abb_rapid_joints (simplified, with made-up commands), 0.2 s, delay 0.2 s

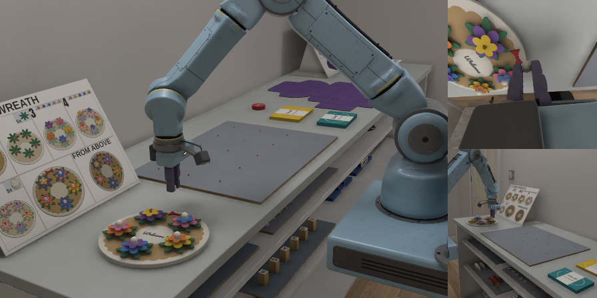R joints -16 41 14 99 -26 48 19, 539 232 75, 0 0 -100, 11 -99 0, 13. Torso joints 492. Base. Camera -142 1138 563, 48 -81 -34, -86 -51 -3
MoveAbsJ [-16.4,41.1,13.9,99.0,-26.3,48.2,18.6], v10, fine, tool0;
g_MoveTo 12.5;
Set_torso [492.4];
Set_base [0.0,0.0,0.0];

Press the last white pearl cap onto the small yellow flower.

MoveAbsJ [-22.3,45.9,13.3,88.4,-27.5,54.8,19.9], v300, fine, tool0;
g_MoveTo 0.4;
